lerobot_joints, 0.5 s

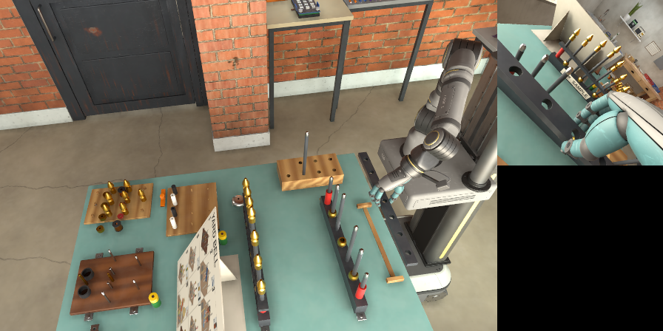R joints -37 0 20 109 -38 56 76, 345 299 223, -1 0 -100, 100 -1 -1, 21, tips 13 22 106, 18 56 106, 3 56 107. Torso joints 550. Base. Camera 755 892 1070, -5 -68 -73, -99 12 -5
{"j1.pos": -37.3, "j2.pos": 0.1, "j3.pos": 20.4, "j4.pos": 109.2, "j5.pos": -37.9, "j6.pos": 56.0, "j7.pos": 76.0, "grip.pos": 26, "thumb_x.pos": 13.2, "thumb_y.pos": 22.2, "thumb_z.pos": 105.7, "index_x.pos": 18.1, "index_y.pos": 56.1, "index_z.pos": 106.1, "middle_x.pos": 2.7, "middle_y.pos": 56.1, "middle_z.pos": 106.9, "t1.pos": 549.7, "forward.pos": 0.0, "left.pos": 0.0, "turn_left.pos": 0.0}

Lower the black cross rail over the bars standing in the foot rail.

{"j1.pos": -33.2, "j2.pos": 13.9, "j3.pos": 17.1, "j4.pos": 87.2, "j5.pos": -36.9, "j6.pos": 58.8, "j7.pos": 62.9, "grip.pos": 8, "thumb_x.pos": 13.4, "thumb_y.pos": 36.6, "thumb_z.pos": 102.3, "index_x.pos": 17.7, "index_y.pos": 49.0, "index_z.pos": 104.4, "middle_x.pos": 3.2, "middle_y.pos": 49.0, "middle_z.pos": 104.5, "t1.pos": 549.8, "forward.pos": 0.1, "left.pos": 0.1, "turn_left.pos": 0.0}
